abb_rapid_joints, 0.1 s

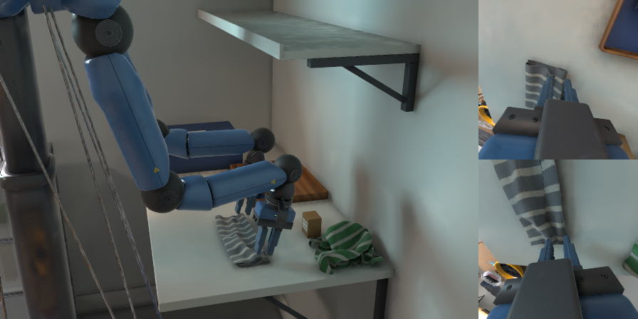R joints -7 9 87 3 -111 -78, 431 -158 37, -26 2 -97, 96 -7 -26, 22. L joints -18 15 78 4 -108 105, 450 79 37, -26 2 -96, 96 -7 -26, 22. Torso joints 746. Base. Camera 38 -1222 709, 28 90 -35, 95 -30 -1
T_ROB_R: MoveAbsJ [-7.5,8.9,86.9,3.0,-110.6,-77.7], vmax, fine, tool0;
T_ROB_R: g_MoveTo 22.3;
T_ROB_L: MoveAbsJ [-18.3,15.3,78.1,3.7,-108.3,104.6], vmax, fine, tool0;
T_ROB_L: g_MoveTo 22.2;
Set_torso [746.4];
Set_base [0.0,0.0,0.0];

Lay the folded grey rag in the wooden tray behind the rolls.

T_ROB_R: MoveAbsJ [-7.7,7.7,91.1,2.3,-109.9,-77.7], vmax, fine, tool0;
T_ROB_R: g_MoveTo 27.3;
T_ROB_L: MoveAbsJ [-18.4,13.8,83.0,3.0,-107.8,104.6], vmax, fine, tool0;
T_ROB_L: g_MoveTo 27.2;
Set_base [0.0,-0.1,0.0];
